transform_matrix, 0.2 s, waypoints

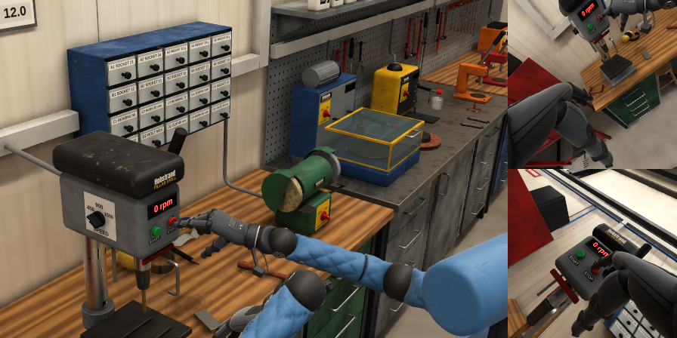R 780 -160 1326, 84 21 -49, 39 39 83, 71, tips 17 -13 122, 29 105 124, 6 44 75, -13 40 67. L 420 103 1318, 0 0 -100, -100 0 0, 96, tips 17 13 122, 29 -106 123, 6 -107 125, -18 -107 121. Camera -101 919 2115, 50 -77 -40, -83 -56 4
right matrix: -0.363 0.395 0.844 0.780 0.899 0.385 0.207 -0.160 -0.243 0.834 -0.495 1.326; gripper: 0.071; thumb: 0.017 -0.013 0.122; index: 0.029 0.105 0.124; middle: 0.006 0.044 0.075; ring: -0.013 0.040 0.067
left matrix: 0.002 -1.000 -0.002 0.420 -1.000 -0.002 0.000 0.103 0.000 0.002 -1.000 1.318; gripper: 0.096; thumb: 0.017 0.013 0.122; index: 0.029 -0.106 0.123; middle: 0.006 -0.107 0.125; ring: -0.018 -0.107 0.121

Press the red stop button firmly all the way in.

right matrix: -0.360 0.397 0.844 0.787 0.900 0.385 0.203 -0.161 -0.244 0.833 -0.496 1.327; index: 0.029 0.106 0.124; ring: -0.013 0.040 0.068
left matrix: 0.002 -1.000 -0.002 0.418 -1.000 -0.002 -0.001 0.103 0.001 0.002 -1.000 1.319
